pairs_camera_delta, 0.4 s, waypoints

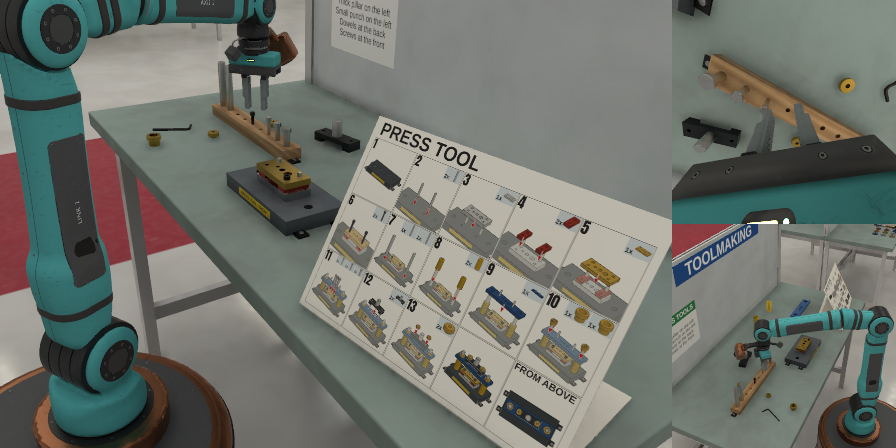R -189 -284 1446, -3 88 47, -97 -13 19, 29. Base. Camera 1418, 3 -88 -48

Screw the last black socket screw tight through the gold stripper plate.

position x=-19 y=-11 z=+66 rotation rx=+1.3 ry=-29.4 rz=-15.2 | base forward=+0 left=+0 turn_left=+0.0
